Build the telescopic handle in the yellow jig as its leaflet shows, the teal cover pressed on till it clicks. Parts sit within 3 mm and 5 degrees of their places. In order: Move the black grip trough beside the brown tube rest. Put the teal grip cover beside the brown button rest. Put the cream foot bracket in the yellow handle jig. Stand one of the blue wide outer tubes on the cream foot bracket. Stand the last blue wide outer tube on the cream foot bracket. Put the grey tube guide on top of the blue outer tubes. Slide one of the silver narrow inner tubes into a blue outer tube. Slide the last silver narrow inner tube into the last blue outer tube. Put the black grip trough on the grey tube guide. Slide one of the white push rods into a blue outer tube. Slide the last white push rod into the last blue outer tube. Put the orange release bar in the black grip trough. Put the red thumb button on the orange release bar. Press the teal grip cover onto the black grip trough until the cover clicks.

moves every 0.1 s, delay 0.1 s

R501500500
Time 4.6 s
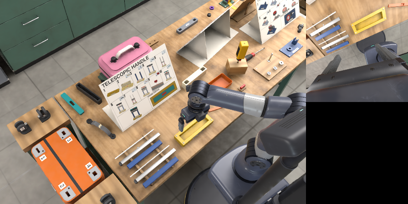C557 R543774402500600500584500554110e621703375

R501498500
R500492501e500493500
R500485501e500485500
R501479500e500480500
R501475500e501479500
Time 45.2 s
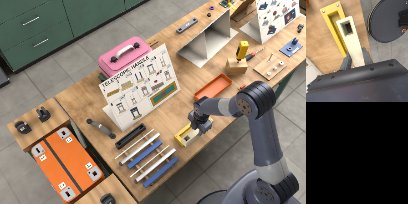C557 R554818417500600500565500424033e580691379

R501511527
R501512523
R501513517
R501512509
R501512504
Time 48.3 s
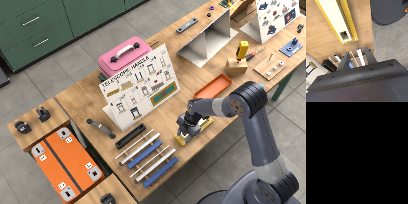C557 R529819397473593476565500424046e574693377

R461503448488500515500
R460504448487500515500
R463504451488500514500
R468503458490500512500
R476501468492500510500
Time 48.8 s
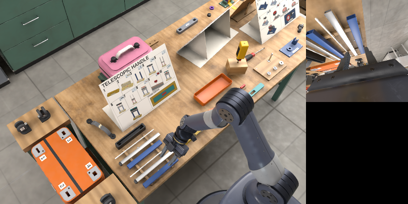C557 R509820371452577458566500424046e562699374

R484500479494501507500
R491500488496501505500
hold
hold
R501499500
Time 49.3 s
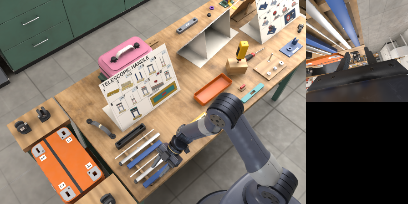C557 R504821365446570454565500424046e559701373

hold
R501501499500500500486
R501506500
R501512500
R501517501
R501521500500499500500
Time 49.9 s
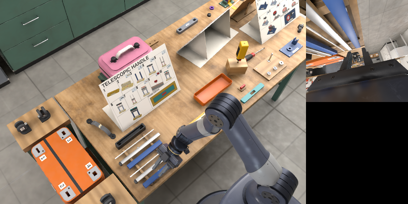C557 R504824365446570454565500424032e556705375

R501523500
R501522500
R501517500
R501512500
R502508499
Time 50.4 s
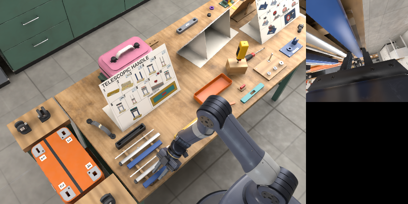C557 R503836365446570453566500424032e552714379

R501504500
R501501500
hold
hold
R501499500500500500468
hold
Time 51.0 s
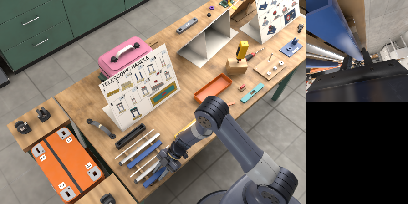C557 R504837365446570453566500424032e551715379

hold
hold
hold
hold
R501497499
R501493499
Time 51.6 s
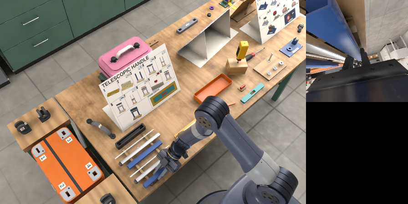C557 R504837365446570453566500424023e551715379

R501487500
R503481502501499500500
R509475505504498499500
R517472509508496498500
R527473516513493497500
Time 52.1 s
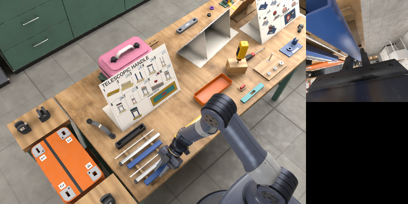C557 R509825368450575458569505428023e558704376

R535476523518490496500
R540479529522488496500
R541482533524488495500
R540484535525487495500
R538484537525487495500
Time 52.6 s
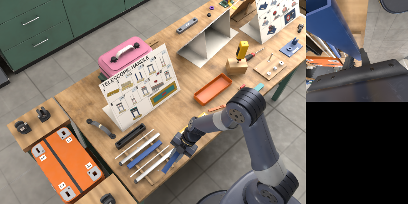C557 R527816383462590480582524448023e575687369

R537485538525487494500
R534486537524486494500
R531486537524486494500
R530485537524486493500
R529485536523485493500
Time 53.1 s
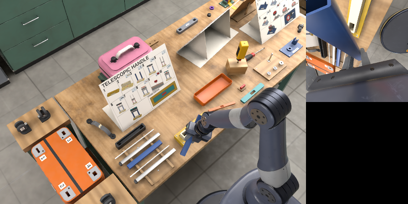C557 R545808403472595514594530484023e588680362

R528486536523485493500
R527487537523486494500
R528488537523488496500
R529491536522488497500
R530495535521487497500
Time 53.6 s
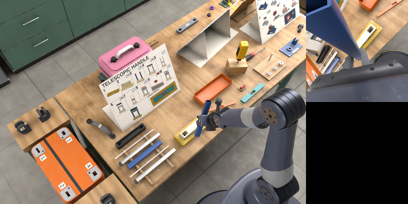C557 R559801422473585546596520519023e595678362

R529498532519485497500
R524502525516481496500
R518506517513479495500
R512508510510480496500
R508508505507482498500
